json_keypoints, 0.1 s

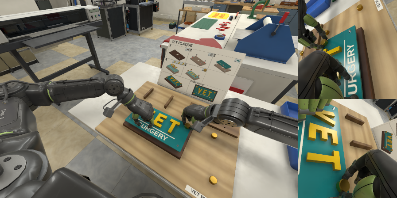R 442 -3 73, 1 0 -100, 63 77 1, 9, tips 11 30 125, 19 63 126, 7 45 75, -10 41 67, -22 40 61. L 365 175 71, 1 0 -100, -18 98 0, 18, tips 15 -24 124, 15 -70 125, 6 -43 74, -10 -40 66, -21 -39 59. Base. Camera 95 33 531, 65 29 -70, 40 -92 0
{"right": {"points": [441.3, -3.3, 192.8, 433.0, -14.2, 72.7, 451.6, 8.4, 72.9], "thumb": [10.9, 29.8, 124.7], "index": [18.8, 63.3, 126.2], "middle": [6.6, 44.9, 74.9], "ring": [-10.0, 41.3, 67.0], "little": [-21.9, 40.1, 60.6]}, "left": {"points": [363.3, 175.0, 191.4, 361.5, 193.4, 71.3, 368.4, 156.2, 71.5], "thumb": [14.8, -23.9, 124.3], "index": [15.2, -70.2, 125.2], "middle": [6.5, -43.2, 74.4], "ring": [-9.7, -40.2, 65.8], "little": [-21.3, -39.4, 59.3]}, "base": [0.0, 0.0, 0.000]}

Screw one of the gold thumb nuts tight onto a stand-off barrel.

{"right": {"points": [442.0, -3.1, 192.6, 436.5, -10.6, 72.5, 449.1, 4.8, 72.6], "thumb": [17.9, 34.8, 123.1], "index": [15.9, 58.3, 124.7], "ring": [-10.0, 41.3, 67.1], "little": [-21.8, 40.2, 60.7]}, "left": {"points": [362.5, 176.1, 176.7, 358.7, 196.9, 56.8, 366.5, 156.4, 56.6], "thumb": [19.8, -22.2, 125.2], "index": [14.3, -72.1, 126.2], "middle": [6.4, -43.2, 74.5], "ring": [-9.7, -40.3, 65.6], "little": [-21.0, -39.3, 59.4]}}
